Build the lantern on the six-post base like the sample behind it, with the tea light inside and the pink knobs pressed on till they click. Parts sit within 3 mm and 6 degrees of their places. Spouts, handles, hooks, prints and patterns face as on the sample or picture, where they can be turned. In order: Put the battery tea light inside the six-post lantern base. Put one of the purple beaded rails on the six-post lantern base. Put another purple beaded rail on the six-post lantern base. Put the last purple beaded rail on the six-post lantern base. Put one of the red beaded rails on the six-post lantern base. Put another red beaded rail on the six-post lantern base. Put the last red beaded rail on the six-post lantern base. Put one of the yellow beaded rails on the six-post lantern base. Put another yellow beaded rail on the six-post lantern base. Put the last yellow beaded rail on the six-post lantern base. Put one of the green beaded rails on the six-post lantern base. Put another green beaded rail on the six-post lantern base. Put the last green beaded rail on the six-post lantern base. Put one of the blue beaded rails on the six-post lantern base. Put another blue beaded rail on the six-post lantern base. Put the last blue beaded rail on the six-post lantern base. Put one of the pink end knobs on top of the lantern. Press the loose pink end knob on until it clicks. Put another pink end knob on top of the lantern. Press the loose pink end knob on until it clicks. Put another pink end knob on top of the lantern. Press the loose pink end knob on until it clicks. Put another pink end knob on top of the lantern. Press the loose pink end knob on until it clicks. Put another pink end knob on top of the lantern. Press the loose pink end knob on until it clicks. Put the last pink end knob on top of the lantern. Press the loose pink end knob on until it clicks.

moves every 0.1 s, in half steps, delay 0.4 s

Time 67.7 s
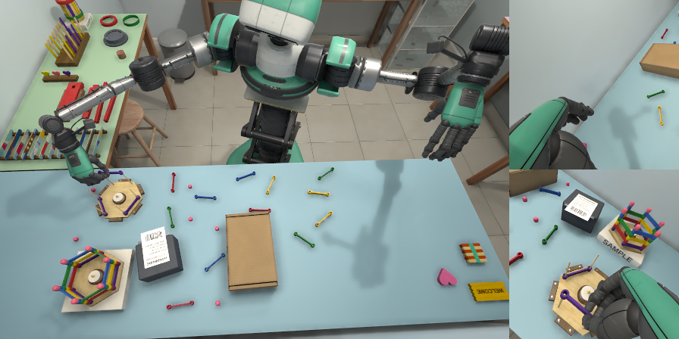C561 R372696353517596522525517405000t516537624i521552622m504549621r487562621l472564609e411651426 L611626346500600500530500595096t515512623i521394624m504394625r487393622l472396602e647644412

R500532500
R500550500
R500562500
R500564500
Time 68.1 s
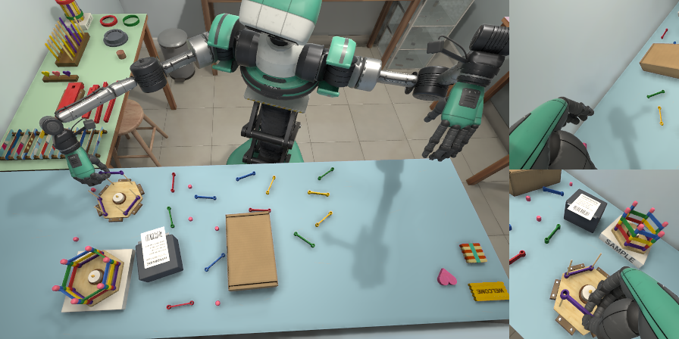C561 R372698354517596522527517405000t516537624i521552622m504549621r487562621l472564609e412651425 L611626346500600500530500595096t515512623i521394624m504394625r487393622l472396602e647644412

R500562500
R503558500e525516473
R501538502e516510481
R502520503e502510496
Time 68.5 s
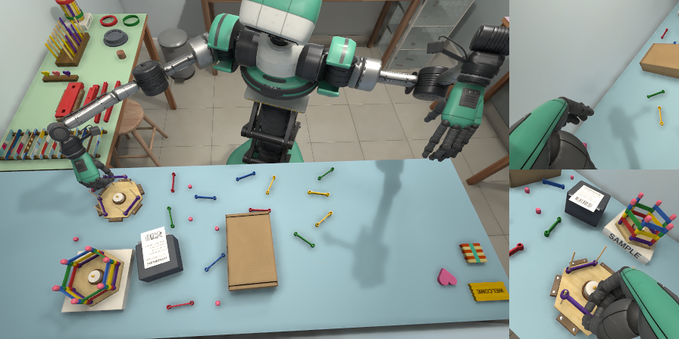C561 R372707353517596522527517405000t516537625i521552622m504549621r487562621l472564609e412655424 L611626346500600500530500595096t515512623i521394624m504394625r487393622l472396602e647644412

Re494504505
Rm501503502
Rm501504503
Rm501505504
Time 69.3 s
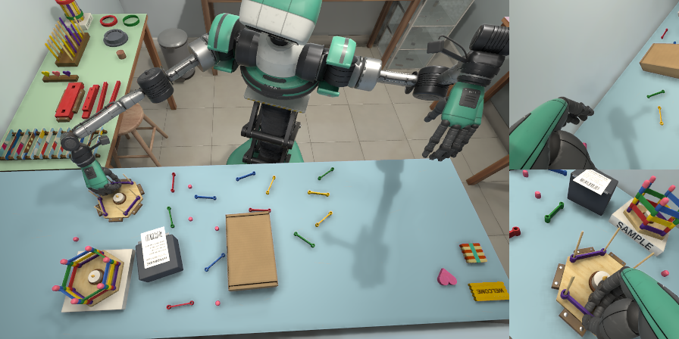C561 R373718354516596522527517405000t516537624i521552623m505551622r488561621l472564609e416658420 L611626346500600500530500595096t515512623i521394624m504394625r487393622l472396602e647644412

Rt500499500m500501500r500502500l500502500
R498498504t500498500i500502500m500502500r500503500l500503500
R498490504t500498500i500502500m500503500r500504500l500503500
R498476501t500497500i500503500m500503500r500504500l500502500
R500456500r500501500l501500500
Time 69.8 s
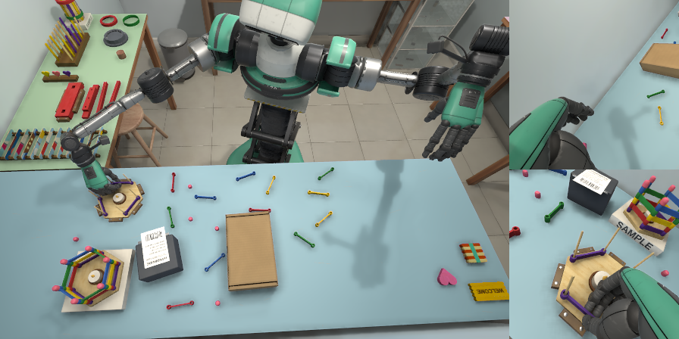C561 R373718354516596522527517405002t516536624i522553623m505553623r488561621l472564609e416658421 L611626346500600500530500595096t515512623i521394624m504394625r487393622l472396602e647644412

R500438500i500503501m500504501l500498500
R500424500t499499500i500503502m499505502r500498501
R500416500i500503502r500497501
R500422500i499503501m499503501r500498501l500499500
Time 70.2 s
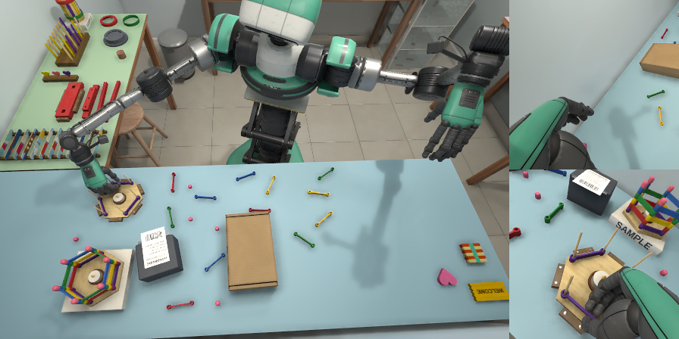C561 R372716354517596522527517405007t516533624i522555623m505555623r488565621l472567609e414658422 L611626346500600500530500595096t515512623i521394624m504394625r487393622l472396602e647644412

R501434502r500499500
R501458502
Ri500501501
hold
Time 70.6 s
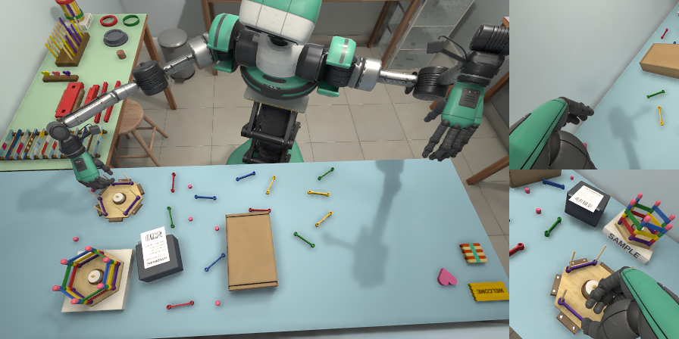C561 R372702354517596522526517405013t516532624i522559625m504560625r488563621l472565609e411654426 L611626346500600500530500595096t515512623i521394624m504394625r487393622l472396602e647644412

hold
hold
R516492496500506500500t500495500i500505500m500505500r500505500l500505500
R536484492498514501500t500490500i500510500m500511500r500510500l500510500
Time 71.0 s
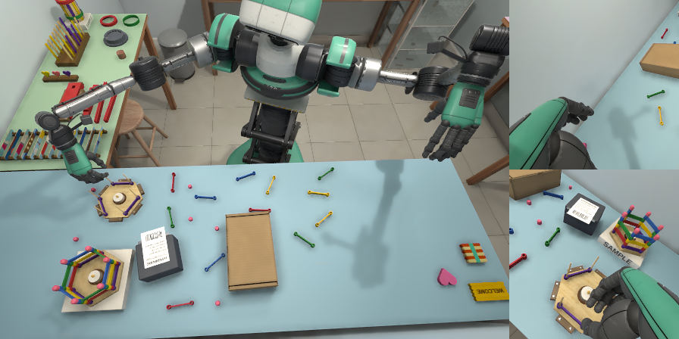C561 R372693354517596522527517405015t515532624i521561625m504562625r488562621l472564609e411650426 L611626346500600500530500595096t515512623i521394624m504394625r487393622l472396602e647644412

R559484492497522502500t500485500i500515500m500515500r500514500l500513500
R573490492497530502500t500483500i500517500m500516500r500515500l500515500e463524588
R586498490497534502500t500482500i500518500m500517500r500517500l501515500
R597504487495536503500t500482500i500518500m500518500r500517500l501515498
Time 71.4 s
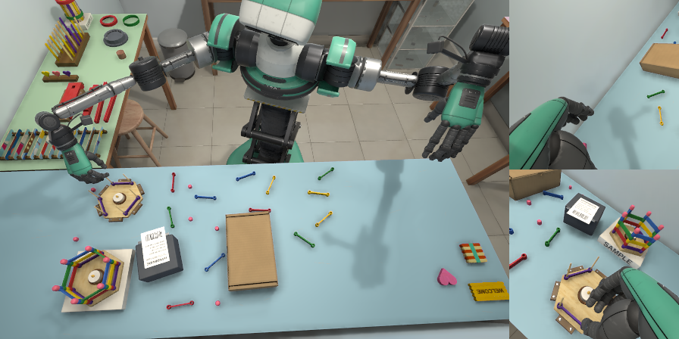C561 R373693354517596522525517405017t515531625i521563626m504562625r488563621l472565609e410651427 L611626346500600500530500595096t515512623i521394624m504394625r487393622l472396602e647644412

R603506485495538503500t500481500i500518500m500518500r500519500l500514496
R604506484495538503500t500485499i500514499m500515500l500512495
R603508483497540502500t500491499r500510500l499509496
R602510484498540504500
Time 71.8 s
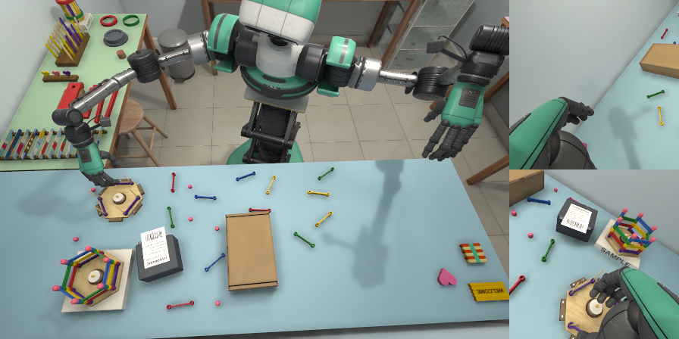C561 R386691352518597517507516402055t515512625i521582626m504582625r488581622l472584610e402656444 L611626346500600500530500595096t515512623i521394624m504394625r487393622l472396602e647644412

R603512485498540504500
R602512484499538506500e509502469
R603512483499538506500e515504452
R602512484499540506500e521506440
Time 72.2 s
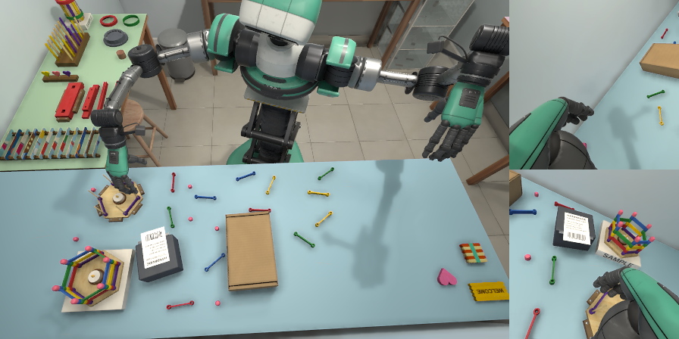C561 R406692348518598509480513403094t515493624i521601625m504601626r488600622l472600605e400658451 L611626346500600500530500595096t515512623i521394624m504394625r487393622l472396602e647644412

R602516484499540506500
R600514482499540506500
R602516484499540506500
R602516484502540506500
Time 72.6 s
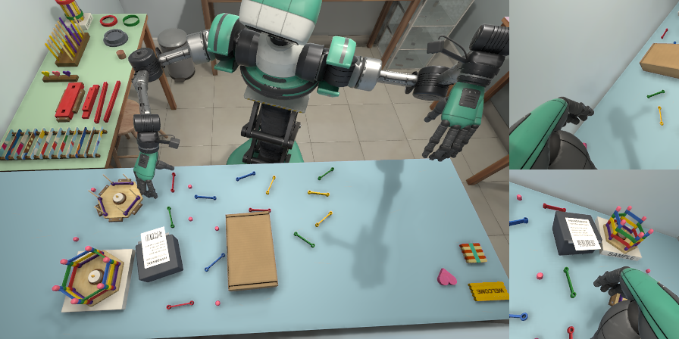C561 R427695345516599503454510412096t515491624i521602625m504602625r488603622l472602604e402659445 L611626346500600500530500595096t515512623i521394624m504394625r487393622l472396602e647644412

R602516484502538506500e571510410
R602516484502538506500e579508411
R602518484502538506500e588508417
R602522484503540505500e598500420
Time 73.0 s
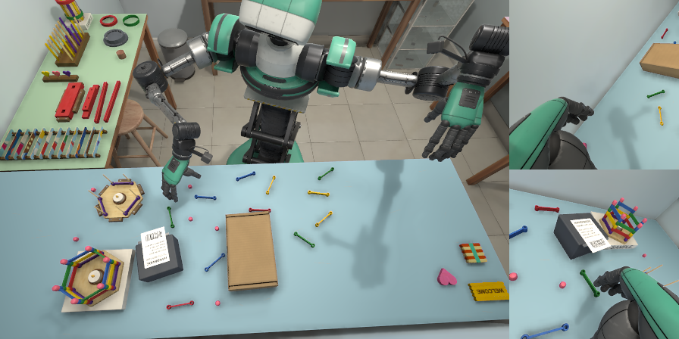C561 R447698341513599498431508428096t515491624i521602625m504602625r488603622l472602604e410662430 L611626346500600500530500595096t515512623i521394624m504394625r487393622l472396602e647644412

R603520483502540506500e602476427
R602520484502538506500e608462435
R600522482503538505500e617458443
R600524482503538505500e629460454
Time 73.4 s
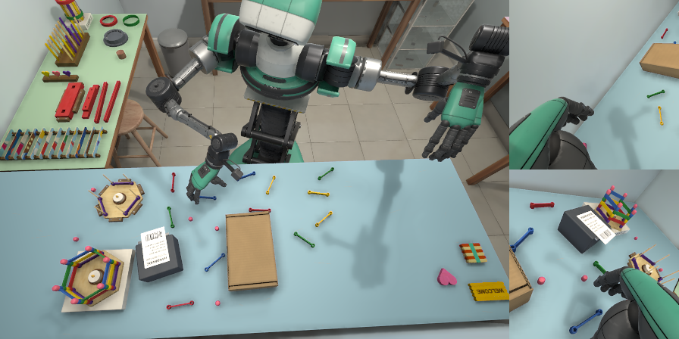C561 R467702338508600497414505449096t515491624i521602625m504602625r488603622l472602604e425664412 L611626346500600500530500595096t515512623i521394624m504394625r487393622l472396602e647644412

R598526482502538503500e636474466
R590524482502534503500e638496482
R572526487501528502500e619512494
R550524494501520502500
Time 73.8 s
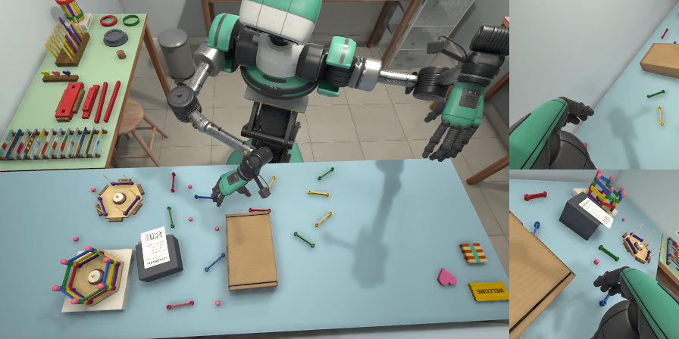C561 R487706334503600498403503474096t515491624i521602625m504602625r488603622l472602604e447658399 L611626346500600500530500595096t515512623i521394624m504394625r487393622l472396602e647644412

R526516496500512500500
R510508497
hold
R498500501
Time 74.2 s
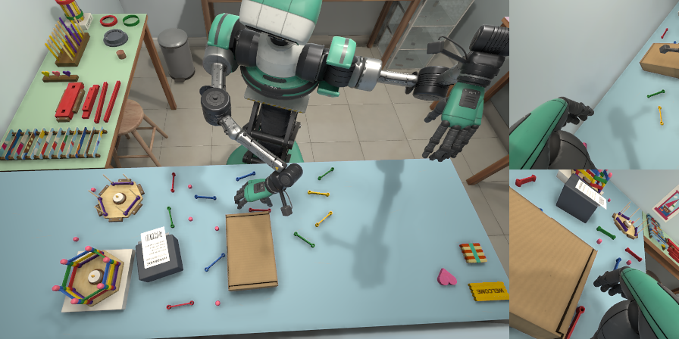C561 R505712331500600500400500498096t515491624i521602625m504602625r488603622l472602604e474656394 L612626346500600500530500595096t515512623i521394624m504394625r487393622l472396602e647644412

hold
hold
R500510500500496500500
R500520500500494500500
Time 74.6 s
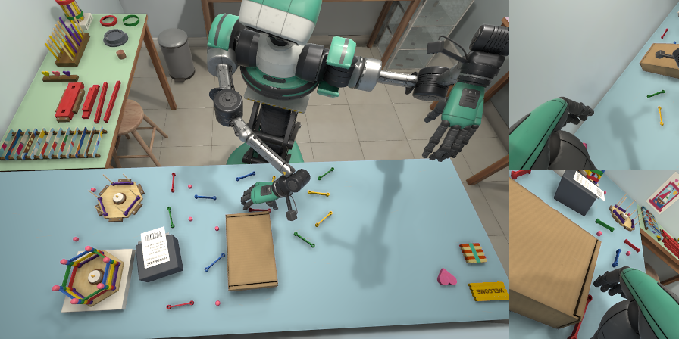C561 R509714330500600500400500503096t515491624i521602625m504602625r488603622l472602604e481657395 L611626346500600500530500595096t515512623i521394624m504394625r487393622l472396602e647644412

R498528501
R498528501501498502500
R500522500
R503514500
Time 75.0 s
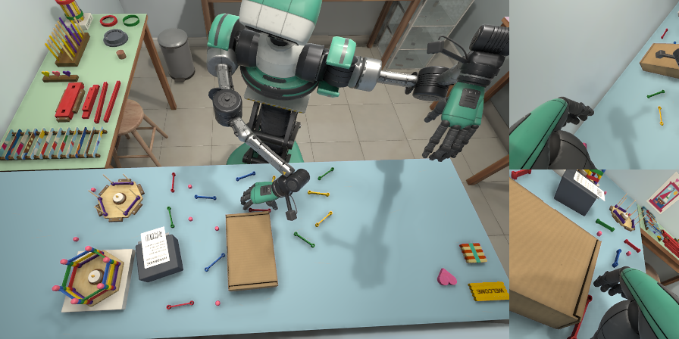C561 R509715330500600500400500502096t515491624i521602625m504602625r488603622l472602604e480658395 L611626346500600500530500595096t515512623i521394624m504394625r487393622l472396602e647644412

hold
hold
hold
hold
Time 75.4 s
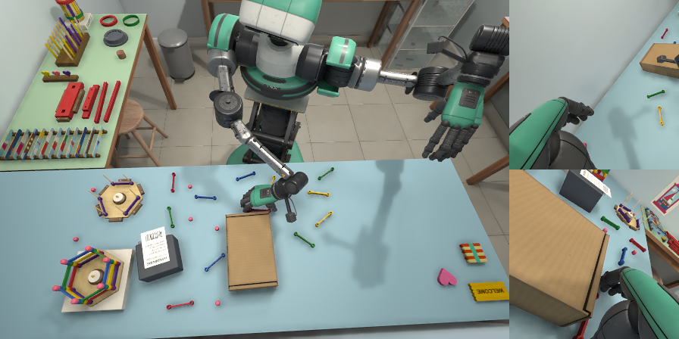C561 R509720330500600500400500500096t515491624i521602625m504602625r488603622l472602604e481660395 L611626346500600500530500595096t515512623i521394624m504394625r487393622l472396602e647644412

hold
R498498501
hold
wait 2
Rt500507500i500494500m500495500r500495500l500496502
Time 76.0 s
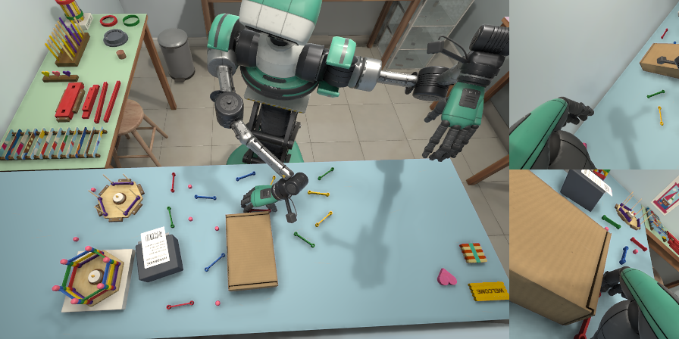C561 R509721330500600500400500500096t515491624i521602625m504602625r488603622l472602604e481661395 L611626346500600500530500595096t515512623i521394624m504394625r487393622l472396602e647644412

Rt500511500m500489500r500490500l501492504
Rt500505500i500495500r500490500
Rt500504500i500495500m500495500r500496500l500497501
Rt500503501i500497501m501500500r500498500l500498501
Rt500509501i500495501m501500500
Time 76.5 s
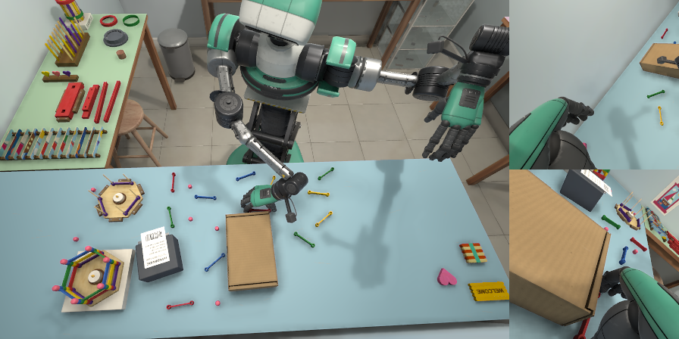C561 R509721331500600500400500500089t515495625i521599625m504600625r488600622l472599605e481661395 L611626346500600500530500595096t515512623i521394624m504394625r487393622l472396602e647644412

Rt500502500i500499500m500499500r500496500l500497501
Rt500505500i500496500m500497500r500495500l500496501
Rt500505500i500496500r500500499l500501500
Rt500505500i500496500m500498500r500502500
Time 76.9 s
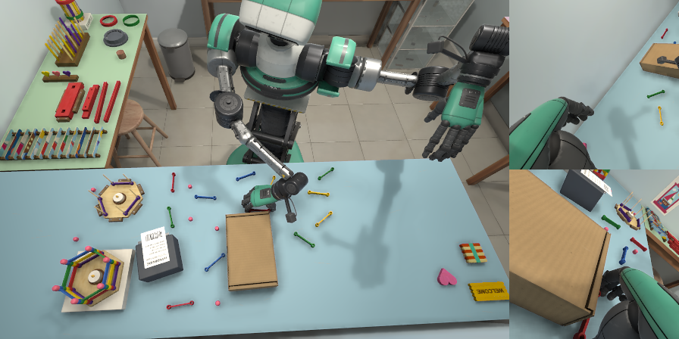C561 R509721331500600500400500500078t515501625i521594626m504593625r488593622l472594607e481661395 L611626346500600500530500595096t515512623i521394624m504394625r487393622l472396602e647644412

Rt500497500i500501500m500501500l500501500
Ri500502500l500501500
hold
hold
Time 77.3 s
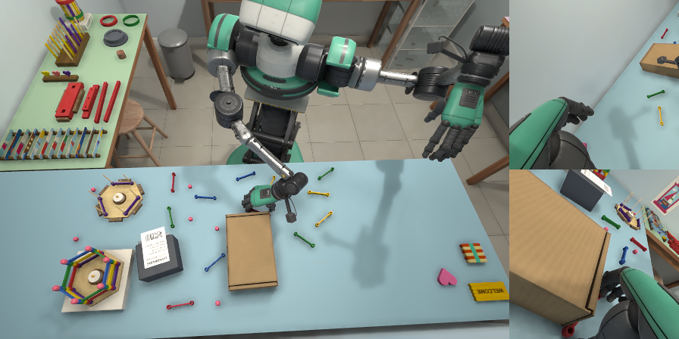C561 R509721331500600500400500500069t515506625i521590626m504590625r488590621l472592608e481661395 L611626346500600500530500595096t515512623i521394624m504394625r487393622l472396602e647644412

R500492500
R500484500
R501480502500498500500
R503482500497494500500
R506488501493484497500
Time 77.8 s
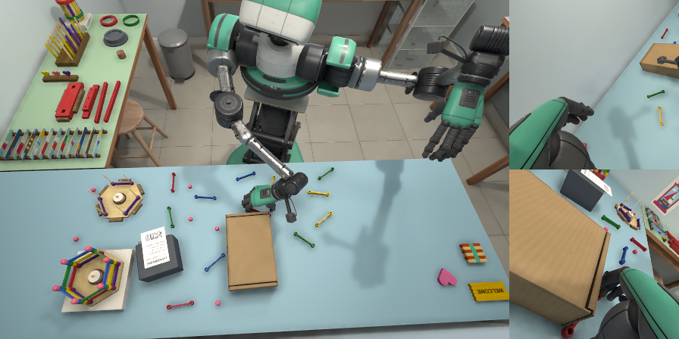C561 R509721331500600500400500500073t515503625i521591626m504591625r488592622l472593608e481661395 L611626346500600500530500595096t515512623i521394624m504394625r487393622l472396602e647644412

R510494500489474498500
R511498502489472498500
R510498503490476500500
R507500503494486499500
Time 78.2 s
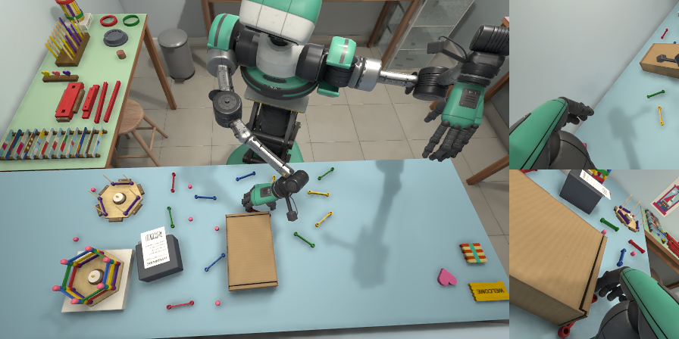C561 R509718331500600500400500498073t515503625i521591626m504591625r488592622l472593608e480659395 L611626346500600500530500595096t515512623i521394624m504394625r487393622l472396602e647644412

R503500500497494500500
R500500500
hold
hold
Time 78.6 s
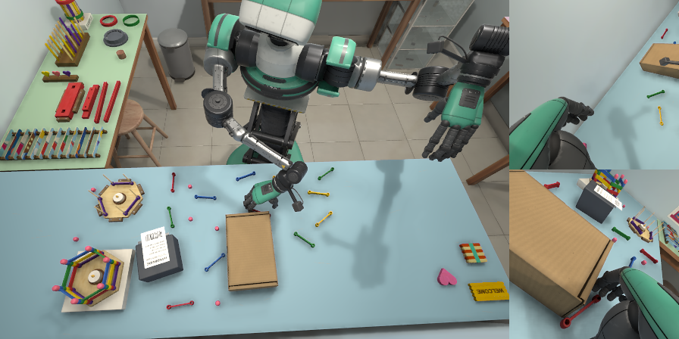C561 R511717330501600493402500481073t515503625i521591626m504591625r488592622l472593608e472659394 L611626346500600500530500595096t515512623i521394624m504394625r487393622l472396602e647644412

Rt499501501i500496500m500504500r500504500l501502499
Rt499499500
Rt499498500i500496500m500504500r500504500l501502499
Rt499496500i500496500m500504500r500504499
Ri500496500m500504500r500504499
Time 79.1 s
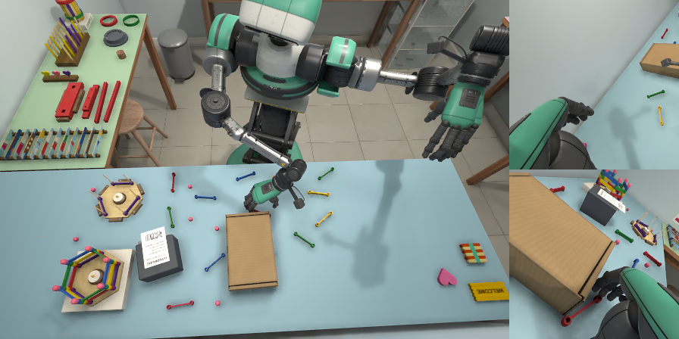C561 R511717330502600491402500479073t515503625i521591626m504591625r488592622l472593608e471659394 L611626346500600500530500595096t515512623i521394624m504394625r487393622l472396602e647644412

Rt500497500i500496500m500504500r500504499l500501499
Rt499495499i500496500m500504500r500504499
Rt499494499m500504500
Rm500504500r500502500l500501500
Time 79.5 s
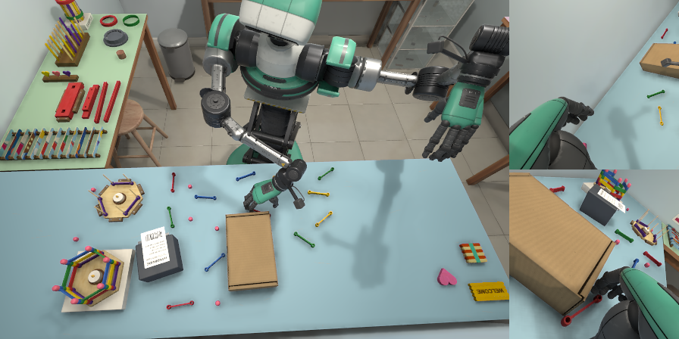C561 R511717330502600491402500479075t514501625i521587626m504596626r488597622l474593608e471659394 L611626346500600500530500595096t515512623i521394624m504394625r487393622l472396602e647644412

Rt500495499i500499500m500504500
Rt499493498m500504500r500501500
Rm500504499r500501500l500503499
Rm500504500l500503499
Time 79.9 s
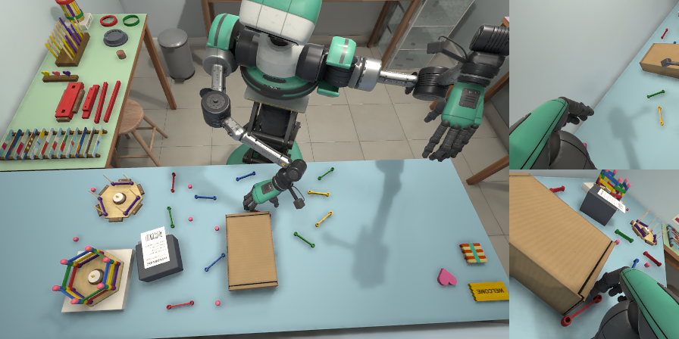C561 R511717331502600491402500479081t513495625i521582626m504601626r487602620l474591608e471659394 L611626346500600500530500595096t515512623i521394624m504394625r487393622l472396602e647644412

R500504500m500504499r500501500l500503499
R500512500r500501500l500502499
R501518502m500503500r500501500l499502499
R498520501m500502500r500501500
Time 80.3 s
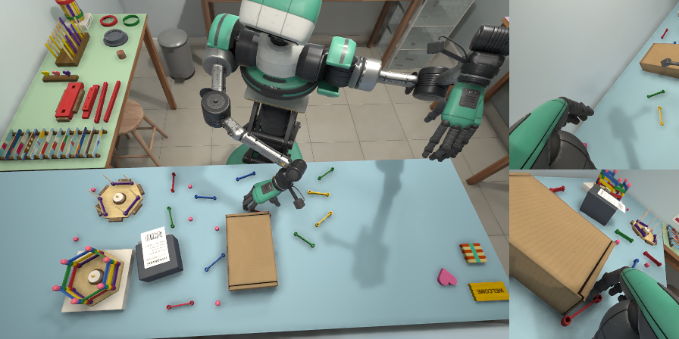C561 R511717331502600491402500479091t512488623i521581626m504606625r487603621l474593608e471659394 L611626346500600500530500595096t515512623i521394624m504394625r487393622l472396602e647644412

R498516501r500501500l500501500
R498512501r500501500
R500506503r500501500
R497502507r500501500l499503499
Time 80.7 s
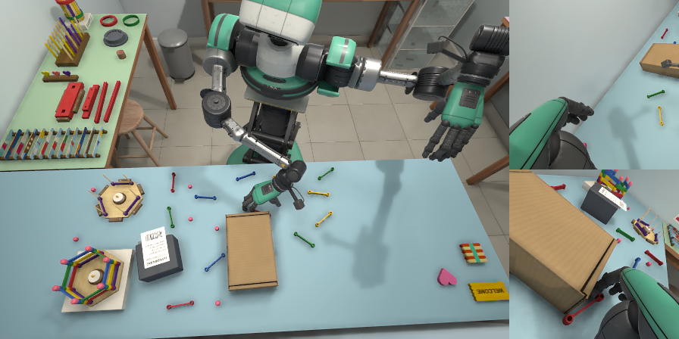C561 R512719331502600492402500479094t512486622i521581626m504610625r487604621l474595607e471660395 L611626346500600500530500595096t515512623i521394624m504394625r487393622l472396602e647644412

R497500512r500501500
R496500518r500501500l499503499
R495500523r500501500l500503499e480496500
R494500529r500501500
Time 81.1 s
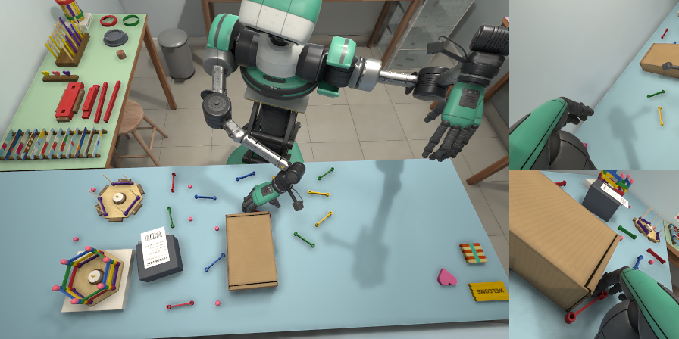C561 R511721331502600491402500479095t512486622i521581626m504612625r487605621l474595607e471661395 L611626346500600500530500595096t515512623i521394624m504394625r487393622l472396602e647644412

R496500532r500501500l500503499
R496500535r500501500l499503498
R497500534r500501500l499503498
R499500533502500499500r500501500l500501499
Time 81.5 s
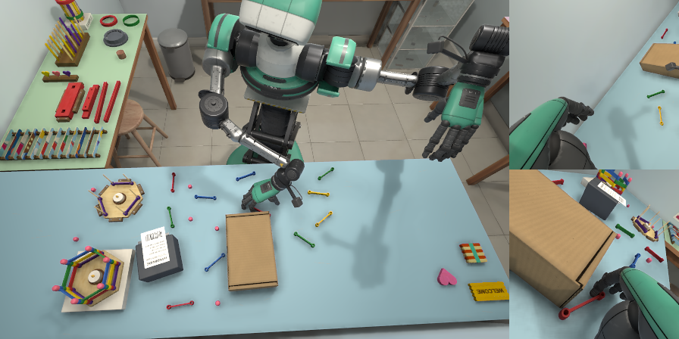C561 R510721334502600491402500479095t512486622i521581626m504612625r487606621l473598605e468661395 L611626346500600500530500595096t515512623i521394624m504394625r487393622l472396602e647644412

R502500530r500501500l500501499
R503500525r500501500
R504500519r500501500l500501499
R502500513i500501500r500501500
